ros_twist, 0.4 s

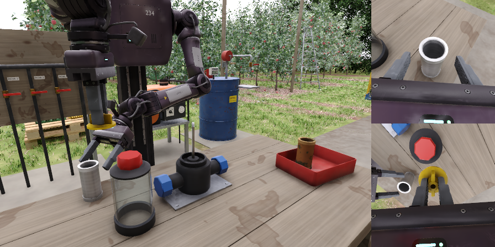R 597 -241 261, 0 0 -100, 90 -44 0, 17. L 433 -254 95, 50 -66 -56, -80 -60 0, 80. Base. Camera 1039 -282 362, -85 44 -28, 46 89 -2

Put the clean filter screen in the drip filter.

right_twist: {linear: {x: 0.000, y: 0.000, z: 0.000}, angular: {x: 0.00, y: 0.00, z: 0.00}}
right_gripper: {position: 0.000}
left_twist: {linear: {x: 0.056, y: -0.072, z: -0.071}, angular: {x: 0.00, y: 0.00, z: 0.00}}
left_gripper: {position: 0.080}
cmd_vel: {linear: {x: 0.000, y: 0.000}, angular: {z: 0.000}}
